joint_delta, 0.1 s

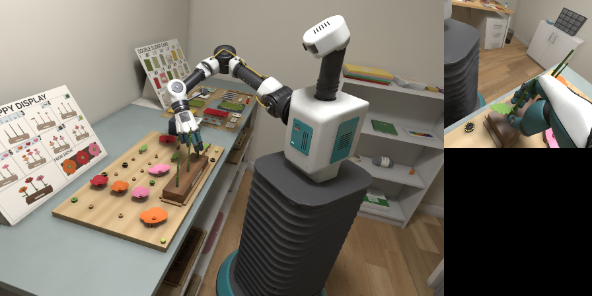R joints -14 108 109 -29 61 106, 352 -255 113, -27 16 -95, 28 96 8, 20, tips 15 29 124, 24 64 125, 6 65 125, -10 41 64, -22 40 58. Torso joints 227. Base. Camera 781 533 618, -49 -72 -49, -85 51 11

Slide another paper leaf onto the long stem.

R504500499499504503501t500499500i500500501m500501500r500499501l500499501 B500500500
